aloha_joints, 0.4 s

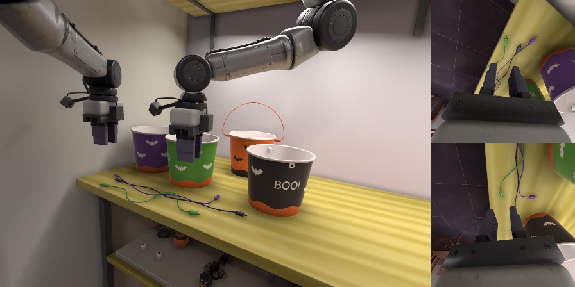R joints 13 30 -100 104 8 -73 32, 90 -94 143, 1 0 -100, 90 -43 1, 26. L joints -22 -10 -7 97 -12 -77 74, 236 129 143, -1 0 -100, 93 -37 -1, 26. Torso joints 698. Base. Camera -407 -73 275, 97 -15 -21, -15 -99 6
[-0.387, -0.170, -0.123, 1.698, -0.209, -1.339, 1.291, 0.28, 0.234, 0.518, -1.741, 1.810, 0.142, -1.273, 0.555, 0.28, 0.698, 0.000, 0.000, 0.000]

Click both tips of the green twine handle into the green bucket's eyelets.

[-0.275, -0.133, -0.137, 1.352, -0.182, -1.105, 1.405, 0.28, 0.197, 0.414, -1.755, 1.480, 0.141, -1.042, 0.526, 0.28, 0.698, 0.000, 0.000, 0.000]
